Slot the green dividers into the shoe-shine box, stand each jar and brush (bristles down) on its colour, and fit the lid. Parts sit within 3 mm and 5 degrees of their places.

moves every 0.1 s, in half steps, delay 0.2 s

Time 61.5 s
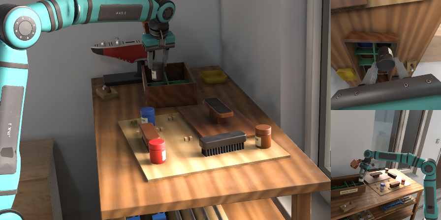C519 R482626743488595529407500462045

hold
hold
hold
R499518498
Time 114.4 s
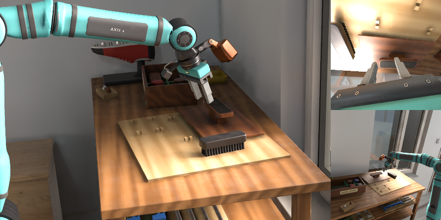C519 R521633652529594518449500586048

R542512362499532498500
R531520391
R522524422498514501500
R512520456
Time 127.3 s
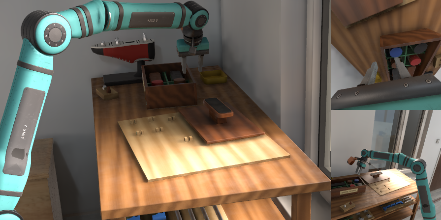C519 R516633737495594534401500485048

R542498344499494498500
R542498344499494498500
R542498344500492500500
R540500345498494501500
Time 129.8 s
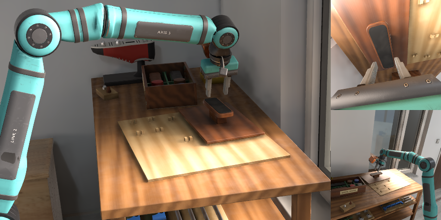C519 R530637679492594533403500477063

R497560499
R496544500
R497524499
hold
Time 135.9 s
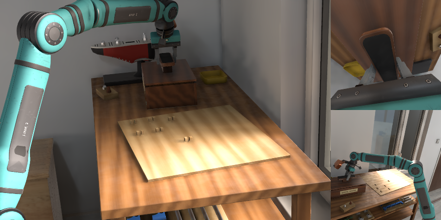C519 R491632777498594533400500493054

hold
hold
R499494498500500500500
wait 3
R499498498500500500522
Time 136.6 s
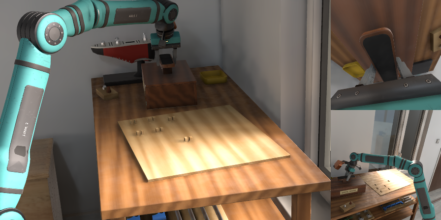C519 R491632777497594533400500493054

hold
hold
hold
hold
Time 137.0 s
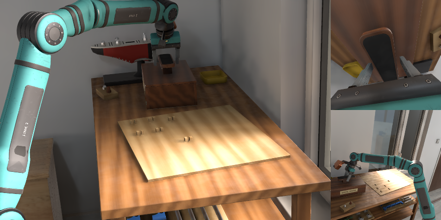C519 R491632777497594533400500493076

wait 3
R499496498
hold
hold
R499478498
R500456496
R501422484
R501398470
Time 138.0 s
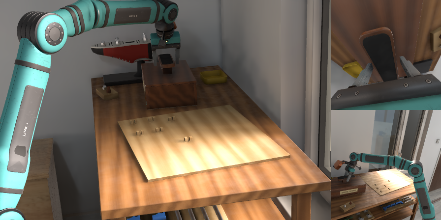C519 R491632777497594533400500493076

R504392454
R505400442
R505422442
R503444452
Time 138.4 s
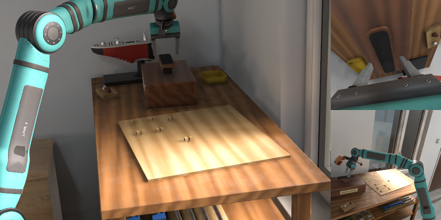C519 R491618773498594533400500493076

R502466468
R500484482
hold
hold
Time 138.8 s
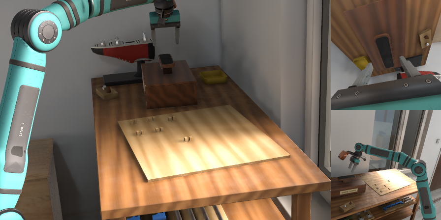C519 R492610766497594533400500493076

hold
hold
hold
hold
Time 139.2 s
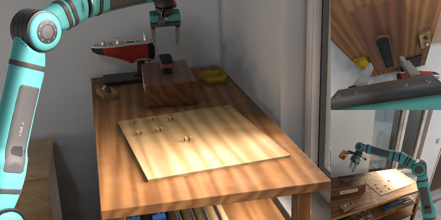C519 R492609765497594533400500493076

hold
hold
hold
hold
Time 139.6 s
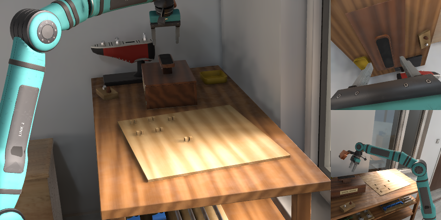C519 R491609765497594533400500493076

hold
hold
hold
hold
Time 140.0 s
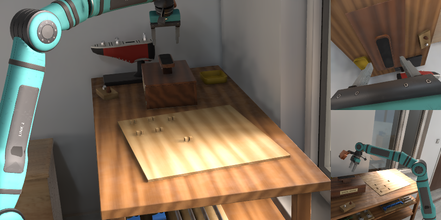C519 R491609765497594533400500493076

done
